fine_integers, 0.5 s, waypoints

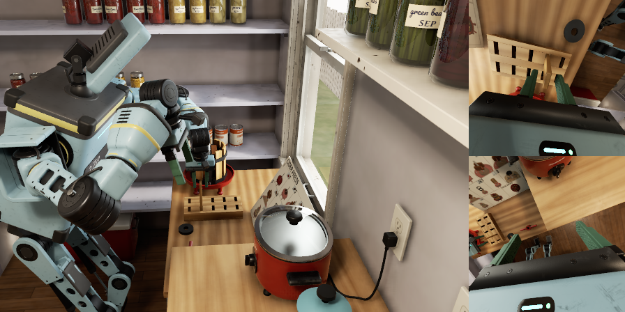R 443 -234 490, 26 0 -97, 0 -100 0, 110. L 405 230 158, -1 0 -100, -99 -16 1, 36. Base. Camera 638 -1146 1004, -6 89 -46, 100 8 1
44278,-23431,49038,31145,23,4099,11000,40471,23001,15849,23938,-20271,-57,3591,0,0,0

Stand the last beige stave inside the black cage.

44281,-23429,49023,31125,26,4073,11000,40562,22801,16183,23963,-20244,-48,0,-26,-26,2
